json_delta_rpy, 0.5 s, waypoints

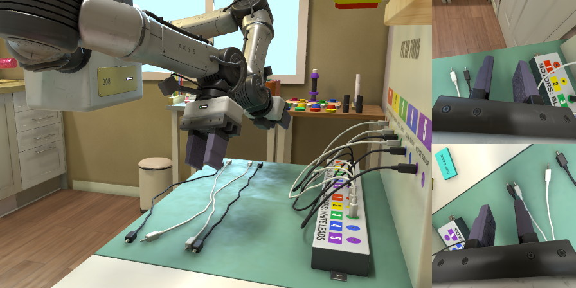R 431 -346 145, -3 -53 -85, -92 35 -19, 30. L 505 94 146, 36 80 -49, 92 -39 4, 30. Base. Camera 628 -980 323, -26 94 -22, 96 27 1

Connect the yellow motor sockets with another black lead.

{"right": {"position": {"x": 0.7, "y": -17.7, "z": -65.5}, "rotation": {"roll": -25.8, "pitch": 17.7, "yaw": 10.7}}, "left": {"position": {"x": -56.0, "y": 39.1, "z": -87.6}, "rotation": {"roll": 2.8, "pitch": 1.6, "yaw": 20.9}}, "base": {"forward": -0.1, "left": 0.0, "turn_left": 0.0}}
